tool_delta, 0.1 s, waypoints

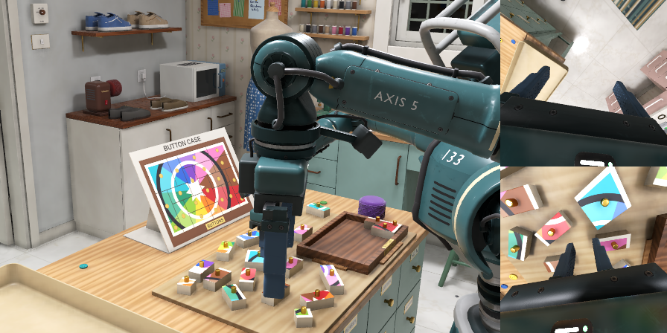R 60 620 1302, 2 100 0, 52 -1 86, 30. L 39 279 565, 0 100 0, -14 0 -99, 110. Base. Camera 1569, 1 30 96, 100 -2 0

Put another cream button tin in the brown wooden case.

R524444511501501501500 L500500501500500500500 B500500500
